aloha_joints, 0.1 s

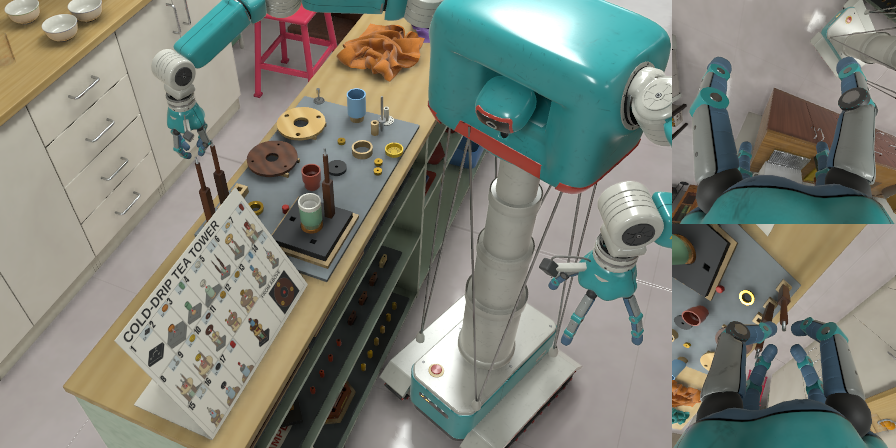R joints 83 67 -101 56 113 -73 75, 542 -519 1079, 0 0 -100, 28 -96 0, 26, tips 0 -19 123, 20 0 123, 0 20 123, -20 0 123. L joints 58 82 -38 108 98 -105 131, 405 399 1213, 0 0 -100, 0 -100 0, 126, tips 0 73 123, 73 0 123, 0 -73 123, -73 0 123. Torso joints 598. Base. Camera 1105 620 2118, -44 -52 -73, -73 69 -5
[1.017, 1.429, -0.657, 1.890, 1.717, -1.832, 2.291, 1.00, 0.000, 0.073, 0.123, 0.073, 0.000, 0.123, 0.000, -0.073, 0.123, -0.073, 0.000, 0.123, 1.452, 1.166, -1.762, 0.977, 1.973, -1.273, 1.308, 0.21, 0.000, -0.019, 0.123, 0.020, 0.000, 0.123, 0.000, 0.020, 0.123, -0.020, 0.000, 0.123, 0.598, 0.000, 0.000, 0.000]

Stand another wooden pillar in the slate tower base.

[1.018, 1.429, -0.657, 1.889, 1.717, -1.833, 2.291, 1.00, 0.000, 0.073, 0.123, 0.073, 0.000, 0.123, 0.000, -0.073, 0.123, -0.073, 0.000, 0.123, 1.414, 1.147, -1.770, 0.959, 1.990, -1.232, 1.292, 0.21, 0.000, -0.020, 0.123, 0.021, 0.000, 0.122, 0.000, 0.020, 0.123, -0.020, 0.000, 0.122, 0.598, 0.000, 0.000, 0.000]
